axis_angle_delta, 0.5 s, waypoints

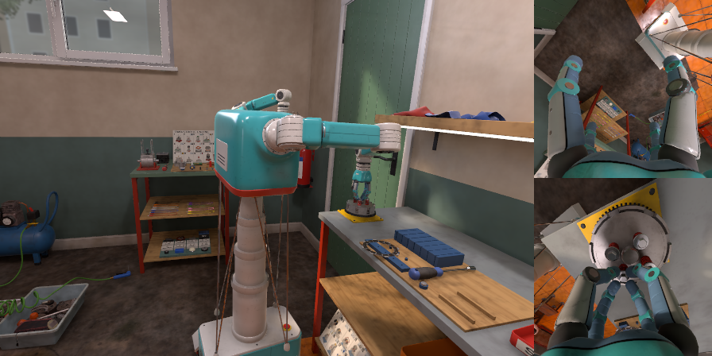R 480 -113 99, 0 -1 -100, 25 -97 0, 16, tips 0 -15 123, 15 0 123, 0 15 124, -15 0 123. L 299 363 330, 0 0 -100, 0 -100 0, 126, tips 0 73 123, 73 0 123, 0 -73 123, -73 0 123. Base. Camera -366 -1096 482, 36 90 -24, 93 -36 3

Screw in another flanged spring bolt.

right position: 0.0 0.0 -0.1; rotation: 0.01 0.00 1.00 62.4; gripper: 1.6; index: 0.0 0.0 0.0; middle: 0.0 0.0 0.0; ring: -0.1 0.0 0.0
left position: 0.0 0.0 0.0
base: 0.0 0.0 0.0
